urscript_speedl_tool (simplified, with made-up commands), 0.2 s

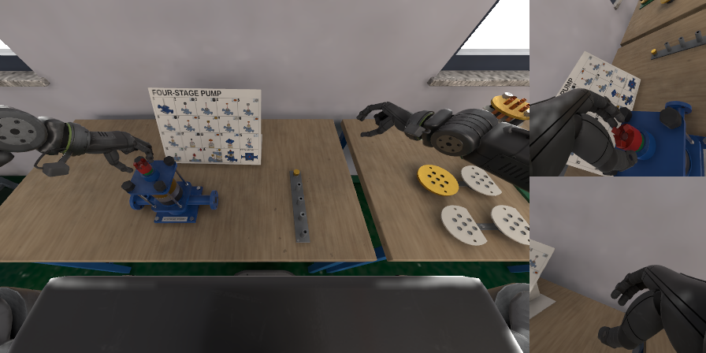R 282 346 395, -50 81 30, 0 -34 94, 38, tips 13 14 104, 20 65 105, 5 64 105, -8 34 55, -17 33 50. L -329 371 278, 1 100 1, -70 1 -71, 39, tips 12 -14 104, 20 -65 105, 6 -65 105, -9 -34 52, -18 -33 48. Base. Head 0 57. Camera 1438, 0 84 54, 100 0 0

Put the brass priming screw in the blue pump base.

right: speedl(in_tool([0.000, 0.000, 0.000, 0.00, 0.00, 0.00]), a=5)
right: rq_move(134)
right: set_thumb([0.000, 0.000, 0.000])
right: set_index([0.000, 0.000, 0.000])
right: set_middle([0.000, 0.000, 0.000])
right: set_ring([0.000, 0.000, 0.000])
right: set_little([0.000, 0.000, 0.000])
left: speedl(in_tool([0.000, -0.001, -0.128, 0.00, 0.00, 0.00]), a=5)
left: rq_move(133)
left: set_thumb([0.000, 0.000, 0.000])
left: set_index([0.000, 0.000, 0.000])
left: set_middle([0.000, 0.000, 0.000])
left: set_ring([0.000, 0.000, 0.000])
left: set_little([0.000, 0.000, 0.000])
set_base([0.000, 0.000, 0.00])
set_head([0.00, 0.00])
